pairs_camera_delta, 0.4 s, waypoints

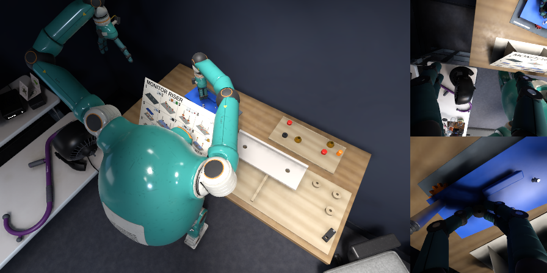R -20 -228 1291, 3 54 84, 33 79 -52, 16, tips 0 -17 144, 12 16 146, -12 16 145. L -386 -360 1025, 3 54 84, 88 39 -29, 126, tips 0 75 145, 12 -74 147, -12 -74 147. Base. Camera 1876, -3 -54 -84

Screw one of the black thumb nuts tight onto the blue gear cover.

R: position x=+2 y=+0 z=+0 rotation rx=+1.6 ry=+27.4 rz=+43.3 grip=-15 thumb thumb_x=+0 thumb_y=+18 thumb_z=-8 index index_x=+0 index_y=-15 index_z=-6 middle middle_x=+0 middle_y=-14 middle_z=-6 | L: position x=-1 y=+1 z=-1 | base forward=+0 left=+0 turn_left=+0.0
